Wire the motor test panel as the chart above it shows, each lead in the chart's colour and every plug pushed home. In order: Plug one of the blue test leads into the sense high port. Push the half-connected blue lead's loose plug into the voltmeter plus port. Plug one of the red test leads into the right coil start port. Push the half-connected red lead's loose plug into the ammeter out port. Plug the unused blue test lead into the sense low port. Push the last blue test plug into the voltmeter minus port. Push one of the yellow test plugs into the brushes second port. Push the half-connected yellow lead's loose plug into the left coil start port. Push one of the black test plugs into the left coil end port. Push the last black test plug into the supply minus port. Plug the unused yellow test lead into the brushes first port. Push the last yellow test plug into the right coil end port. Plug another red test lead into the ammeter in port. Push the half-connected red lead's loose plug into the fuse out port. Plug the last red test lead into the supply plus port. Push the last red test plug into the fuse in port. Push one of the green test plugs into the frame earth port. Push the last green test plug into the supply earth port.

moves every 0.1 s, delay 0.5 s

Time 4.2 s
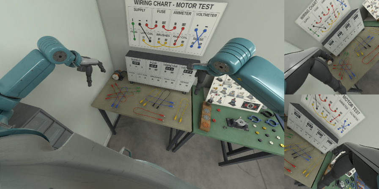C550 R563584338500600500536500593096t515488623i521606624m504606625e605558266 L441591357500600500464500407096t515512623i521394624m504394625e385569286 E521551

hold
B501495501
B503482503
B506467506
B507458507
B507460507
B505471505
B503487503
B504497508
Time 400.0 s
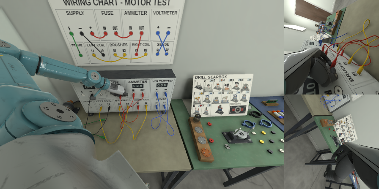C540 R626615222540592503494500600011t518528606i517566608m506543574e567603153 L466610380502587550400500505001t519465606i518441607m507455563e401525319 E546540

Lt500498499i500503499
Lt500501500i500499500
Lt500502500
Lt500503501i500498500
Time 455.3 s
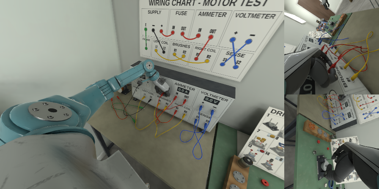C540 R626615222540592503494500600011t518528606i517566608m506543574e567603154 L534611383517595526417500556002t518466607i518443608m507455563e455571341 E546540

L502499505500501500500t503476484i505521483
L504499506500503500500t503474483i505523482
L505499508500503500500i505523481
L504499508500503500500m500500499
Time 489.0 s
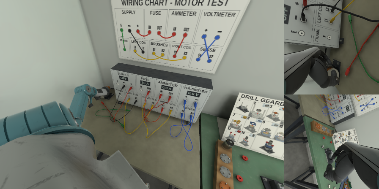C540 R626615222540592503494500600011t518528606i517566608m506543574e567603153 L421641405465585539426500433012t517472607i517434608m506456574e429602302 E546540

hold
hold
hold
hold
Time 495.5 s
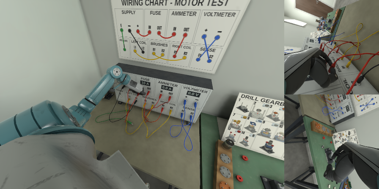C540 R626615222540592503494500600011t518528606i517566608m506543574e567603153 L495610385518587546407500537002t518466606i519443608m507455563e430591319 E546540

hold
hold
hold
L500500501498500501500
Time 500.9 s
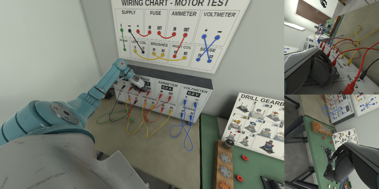C540 R626615222540592503494500600011t518528606i517566608m506543574e567603153 L498610393518592534412500547002t523465605i518440608m507455562e439583331 E546540

Lm500499508
Lt497500500i500501500m499499508
Lm499499507
hold
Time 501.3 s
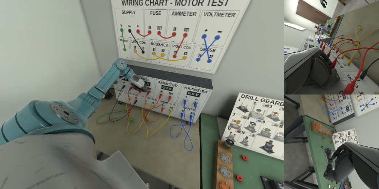C540 R626615222540592503494500600011t518528606i517566608m506543574e567603154 L498610393519592534412500547009t520470606i518436608m506457568e439583331 E546540

L501501500499499501500t498500500m500499504
L500502496499497501500m500499503
L498501491500494501500m500499501
L495500485500492500500m500499499
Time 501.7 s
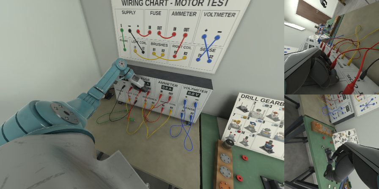C540 R626615222540592503494500600011t518528606i517566608m506543574e567603154 L498610393519592534412500547008t518470606i518436608m506457576e439583331 E546540

L495498485500492500500t501500500m500499497
L497499490500495500500m500500497
L499500496
L499501498499499500500m500501498
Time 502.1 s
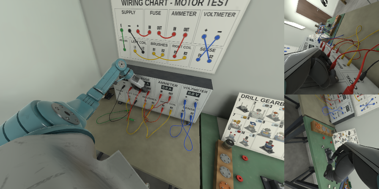C540 R626615222539592503494500600011t518528606i517566608m506543574e567603153 L497610390516592535410500543008t516470606i518436608m506456579e437584328 E546540

hold
hold
hold
hold
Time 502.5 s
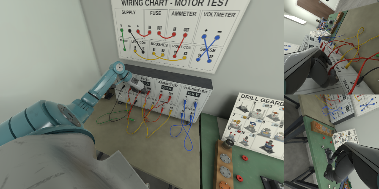C540 R626615222540592503494500600011t518528606i517566608m506543574e567603153 L496610386514592536407500536009t517470606i518437608m506456576e433587325 E546540

Lt500495500i500505500
L500501500
Li501505500
Li501506500
Lt500499500
Lt500498500i500506499
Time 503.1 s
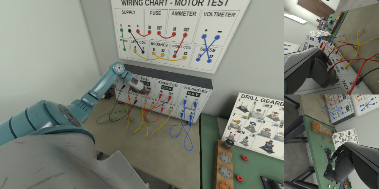C540 R626615222540592503494500600011t518528606i517566608m506543574e567603153 L496610386513593536406500535008t517469606i518437608m506456575e432587324 E546540

Lt500498500
Lt501497498i501505497m500500499
Lt502487491i503513490m500500497
Lt503478484i505521483m500500497
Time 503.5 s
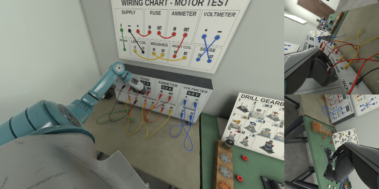C540 R626615222540592503494500600011t518528606i517566608m506543574e567603153 L496610386513593536406500535000t517464606i519444608m506457575e432587324 E546540

L500500501t504474481i506524480m500500497
Lt503479486i505521484m500500497
L502499503501501500500t503482490i504517488m500500497
L502499505501502500500t502483491i503516489m500500497
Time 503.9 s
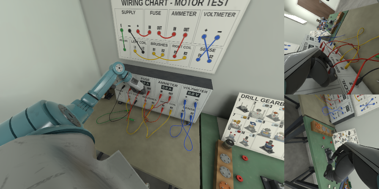C540 R626615222540592503494500600011t518528606i517566608m506543574e567603153 L496610386513593536406500535000t518464607i519446608m506457574e432587324 E546540

L502499507501502500500t502481488i504518486m500500497
L503499509500503500500t503478486i505521484m500500497
L503499510500503500500t503476483i505522481m500500497
L503498512501502499500t503475483i506523480m500500497
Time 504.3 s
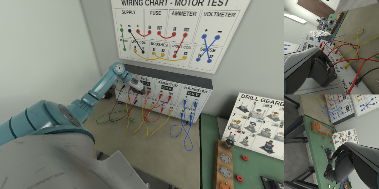C540 R626615222540592503494500600011t518528606i517566608m506543574e567603153 L496611386513593535406500535000t518462605i519448607m506456570e433587325 E546540

L504498513501502499500m500499498
L505498515501502499500
L505497518501502500500
L501502503500500500500
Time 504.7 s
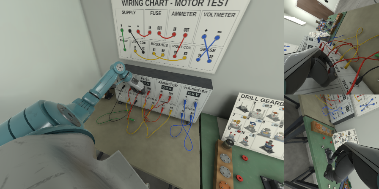C540 R626615222540592503494500600011t518528606i517566608m506543574e567603154 L496611387514593534408500539000t519462605i519448608m506456566e435586327 E546540

hold
hold
hold
hold
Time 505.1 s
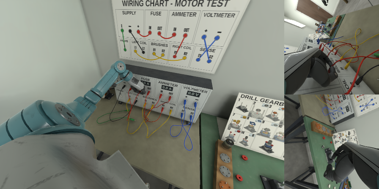C540 R626615222540592503494499600011t518528606i517566608m506543574e568603155 L497611388516593533410500544000t520462604i519448607m506456563e436585329 E546540

hold
L501501501
L500501501500500500500
hold
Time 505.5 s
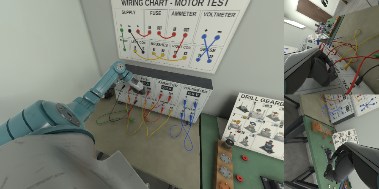C540 R626615222540592503494500600011t518528606i517566608m506543574e567603154 L496611387516593533410500543000t520462604i519448607m506455563e435585327 E546540

L501501502
L500500500
hold
hold
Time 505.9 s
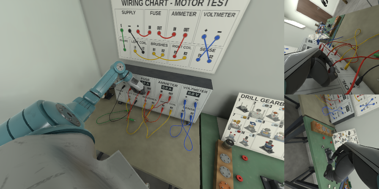C540 R626615222540592503494500600011t518528606i517566608m506543574e567603153 L496611387516593533410500543000t519462605i519448607m506455563e434585327 E546540

hold
hold
Lt502478485i505521483
Lt500489494i502510492m500499503
Lt499502500i499495499m500501505
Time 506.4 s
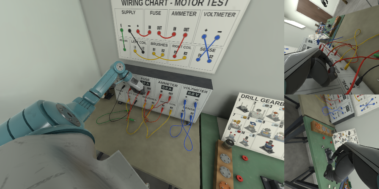C540 R626615222540592503494500600011t518528606i517566608m506543574e567603153 L496611386516593533410500543000t519462605i519448608m506455563e434585326 E546540

Lt499507502i499490500m500500506
Lt499508502i498490500m500500506
Lt499507502m500500503
Lt499502500i499498500m500500502
Lm500500502
L500499500t500498499i500501500
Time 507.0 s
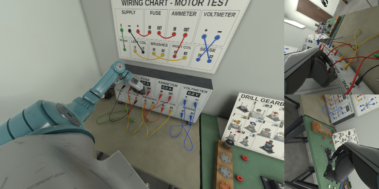C540 R626615222540592503494500600011t518528606i517566608m506543574e567603153 L496611387516593533410500543000t518464605i519443607m506456568e434585326 E546540

L500498500500499500500m500500502
L497493494501499500500
L493488484504500499500m500501501
L487485474507500497500
L481484466509499495500
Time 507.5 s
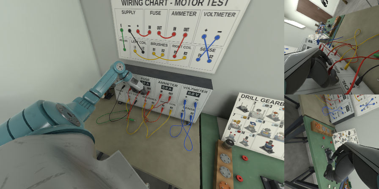C540 R626615222540592503494500600011t518528606i517566608m506543574e567603153 L496611387516593533410500543009t517470606i518437607m506456572e434585326 E546540

L474491465508497496500e472518458
L465503469505494498500e477519454
L458515476501492499500
L453522480498491500500
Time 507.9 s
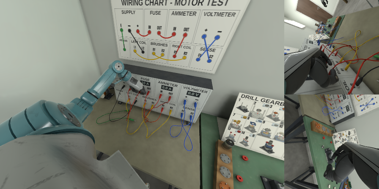C540 R626615222539592503494500600011t518528606i517566608m506543574e567603153 L494607382517591537410499543007t517468606i518437607m506456574e428587321 E546540

L451525482497490501500
L450526483497490502500
L452525484496491502500
L454524484496491501500
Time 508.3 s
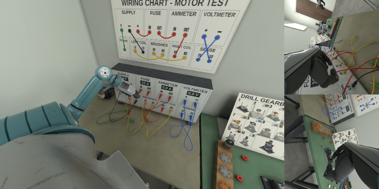C540 R626615222539592503494500600011t518528606i517566608m506543574e567603153 L482605369518586547407500537006t517468606i518437607m506457574e417594303 E546540

L461520487497492501500
L472514490498494501500
L485508494499496501500
L494503498
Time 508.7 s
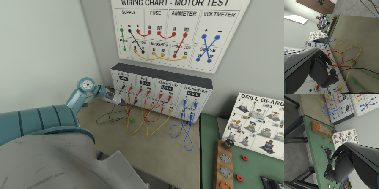C540 R626615222539592503494500600011t518528606i517566608m506543574e567603153 L461616361511588546403500523006t517468606i518437607m506457574e412597284 E546540

hold
hold
hold
B504502500
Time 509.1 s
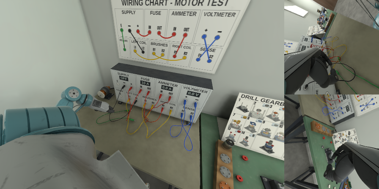C540 R626615222540592503494500600011t518528606i517566608m506543574e567603153 L446623356506590543401500513006t517468606i518437607m506457574e410597274 E546540

B515507499
B528512499
B534515499
B529513500
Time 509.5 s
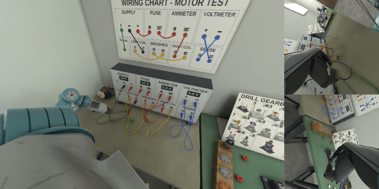C540 R626615222540592503494500600011t518528606i517566608m506543574e567603153 L445623356505590543401500512006t517468606i518437607m506457574e410597274 E546540

B515507500
hold
hold
L500500499
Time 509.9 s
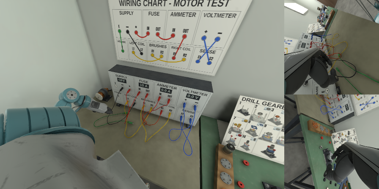C540 R626615222540592503494500600011t518528606i517566608m506543574e567603153 L445624355505590543401500512006t517468606i518437607m506457574e410597274 E546540

hold
hold
hold
hold
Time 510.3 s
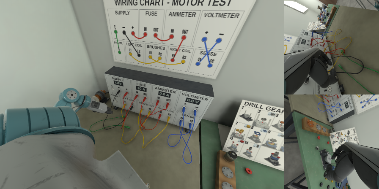C540 R626615222540592503494500600011t518528606i517566608m506543574e567603154 L445623356505590543401500512006t517468606i518437607m506457574e410597275 E546540

E487504
E463512
E440520
E434522
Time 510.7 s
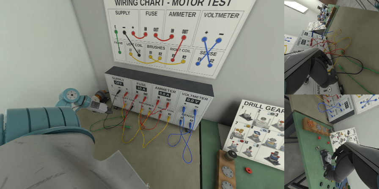C540 R626615222540592503494500600011t518528606i517566608m506543574e567603153 L445624356505590543401500512006t517468606i518437607m506457574e410597274 E546540

E450516
hold
hold
hold
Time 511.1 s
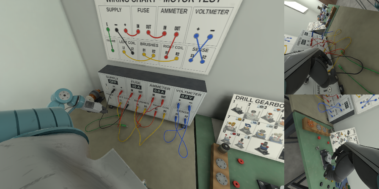C542 R626614238539592508481500598011t518528606i517566608m506543574e576602163 L430623348500590544400500500006t517468606i518437607m506457574e405596263 E539543

hold
hold
hold
L493504495500499500500
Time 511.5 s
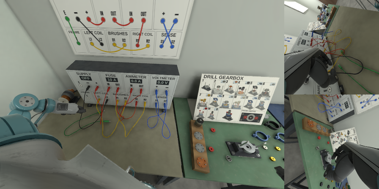C545 R623613260537592514465500594011t518528606i517566608m506543574e586601177 L411622335492590543401500483006t517468606i518437607m506457574e401595247 E529546

L485509489499497500500
L473516481498494499500
L464522475497492499500
L458526471497490499500
L458528472497491499500
L466530479497493499500
